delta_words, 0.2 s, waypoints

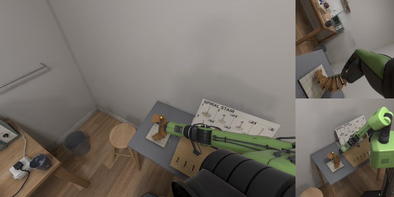R 120 627 352, -12 84 53, -95 -25 18, 0, tips 16 40 121, 17 51 122, 6 44 72, -10 40 64. Base. Head -29 46. Camera 845, 0 72 70, 100 0 0

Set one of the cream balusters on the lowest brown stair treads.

R right 25 down 28 near 50 tipnear 22 cw 5 tipleft 7 open 4t499492503i498510503m500500502r500500502 B500500500 E502500
